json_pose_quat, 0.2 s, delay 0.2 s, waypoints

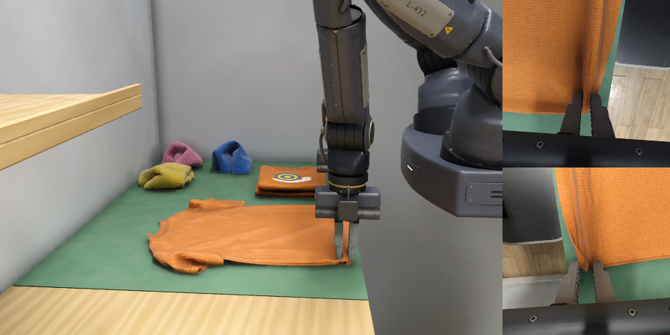R 303 -121 803, 0 0 -100, 100 0 0, 16. L 304 174 799, 1 0 -100, -100 0 -1, 11. Base. Camera 355 1081 1192, 13 -96 -25, -99 -12 -2
{"right": {"position": [0.303, -0.121, 0.803], "rotation": [0.001, -0.706, -0.708, 0.001], "gripper": 0.016}, "left": {"position": [0.304, 0.174, 0.799], "rotation": [0.001, -0.708, 0.706, -0.004], "gripper": 0.011}, "base": [0.000, 0.000, 0.000]}

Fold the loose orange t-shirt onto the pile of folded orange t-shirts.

{"right": {"position": [0.298, -0.120, 0.801], "rotation": [-0.004, -0.706, -0.708, -0.001], "gripper": 0.027}, "left": {"position": [0.299, 0.173, 0.797], "rotation": [0.001, -0.708, 0.706, -0.002], "gripper": 0.027}}
